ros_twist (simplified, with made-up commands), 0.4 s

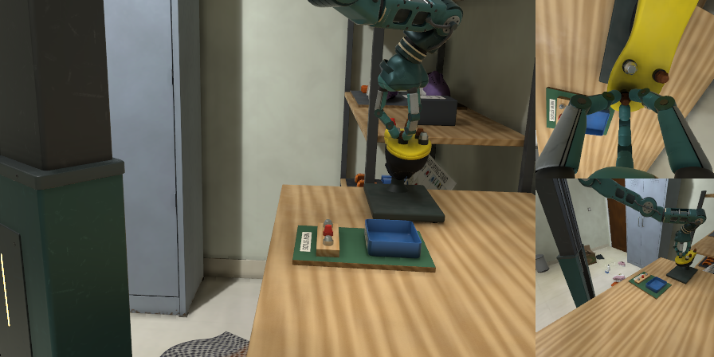R 618 -105 1008, 12 -2 -99, 43 -90 7, 15, tips 0 -16 152, 14 8 154, -13 8 152. Base. Camera -434 -690 1207, 71 66 -25, 68 -73 1

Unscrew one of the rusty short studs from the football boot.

twist: {linear: {x: 0.002, y: -0.002, z: 0.001}, angular: {x: 0.14, y: -0.03, z: -1.32}}
gripper: {position: 0.022}
thumb: {thumb_x: 0.000, thumb_y: -0.009, thumb_z: 0.001}
index: {index_x: 0.009, index_y: 0.006, index_z: 0.000}
middle: {middle_x: -0.008, middle_y: 0.007, middle_z: 0.000}
cmd_vel: {linear: {x: 0.000, y: 0.000}, angular: {z: 0.000}}
